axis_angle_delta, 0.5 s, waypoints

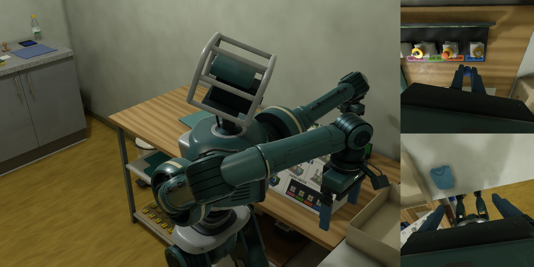R 413 -50 446, 0 0 -100, 0 -100 0, 110. L 18 771 177, 0 1 -100, 97 -24 -1, 17. Base. Camera 730 -750 1073, -64 58 -50, 69 72 -4

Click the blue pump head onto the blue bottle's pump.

right position: 0.0 0.0 0.0
left position: 3.3 2.3 -2.3; rotation: 0.00 -0.02 1.00 13.2; gripper: 0.0
base: 0.0 0.0 0.0
